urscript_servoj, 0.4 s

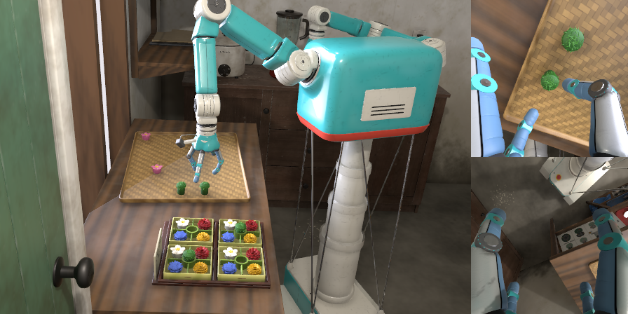R joints 91 19 -57 98 92 -105 7, 353 21 280, 0 0 -100, 0 100 0, 126, tips 0 -73 123, 72 0 123, 0 72 123, -72 0 123. L joints -35 134 -78 128 -98 -27 64, -39 580 93, 1 0 -100, 55 84 1, 47, tips 0 30 123, 92 0 112, 0 -30 123, -96 0 108. Torso joints 471. Base. Camera -1352 978 792, 84 -32 -43, -33 -94 5
servoj([1.5808, 0.3350, -0.9995, 1.7130, 1.6143, -1.8390, 0.1179]) # right
rq_move(0) # right
set_thumb([0.000, -0.073, 0.123]) # right
set_index([0.072, 0.000, 0.123]) # right
set_middle([0.000, 0.072, 0.123]) # right
set_ring([-0.072, 0.000, 0.123]) # right
servoj([-0.6135, 2.3339, -1.3675, 2.2409, -1.7153, -0.4725, 1.1125]) # left
rq_move(160) # left
set_thumb([0.000, 0.030, 0.123]) # left
set_index([0.092, 0.000, 0.112]) # left
set_middle([0.000, -0.030, 0.123]) # left
set_ring([-0.096, 0.000, 0.108]) # left
set_torso([0.471])
set_base([0.000, 0.000, 0.0000])

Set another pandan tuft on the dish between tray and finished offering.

servoj([1.5817, 0.3334, -0.9998, 1.7118, 1.6143, -1.8391, 0.1185]) # right
servoj([-0.5987, 2.2971, -1.3519, 2.2271, -1.6767, -0.4413, 1.0771]) # left
set_index([0.095, 0.000, 0.109]) # left
set_middle([0.000, -0.031, 0.123]) # left
